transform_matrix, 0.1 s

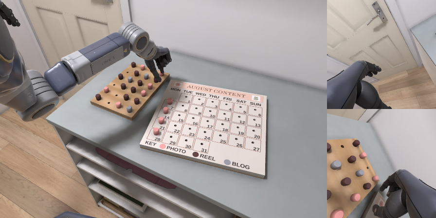R 602 -298 833, 1 -29 -96, 100 4 -1, 22, tips 15 21 124, 15 72 126, 6 44 74, -10 40 66, -22 39 59. L 514 208 1006, 0 0 -100, -100 0 0, 96, tips 15 12 123, 21 -106 124, 4 -106 125, -13 -107 122, -28 -104 102. Base. Camera -80 -486 1353, 69 18 -70, 23 -97 -3
right matrix: -0.045 0.999 0.006 0.602 0.956 0.044 -0.289 -0.298 -0.289 -0.007 -0.957 0.833; gripper: 0.022; thumb: 0.015 0.021 0.124; index: 0.015 0.072 0.126; middle: 0.006 0.044 0.074; ring: -0.010 0.040 0.066; little: -0.022 0.039 0.059
left matrix: 0.000 -1.000 -0.002 0.514 -1.000 0.000 -0.001 0.208 0.001 0.002 -1.000 1.006; gripper: 0.096; thumb: 0.015 0.012 0.123; index: 0.021 -0.106 0.124; middle: 0.004 -0.106 0.125; ring: -0.013 -0.107 0.122; little: -0.028 -0.104 0.102
base: 0.000 0.000 0.000

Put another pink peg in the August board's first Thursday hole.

right matrix: 0.007 1.000 -0.003 0.645 0.956 -0.008 -0.293 -0.289 -0.293 -0.001 -0.956 0.828; gripper: 0.021; little: -0.021 0.039 0.059
left matrix: 0.000 -1.000 -0.002 0.515 -1.000 0.000 0.000 0.208 0.000 0.002 -1.000 1.006
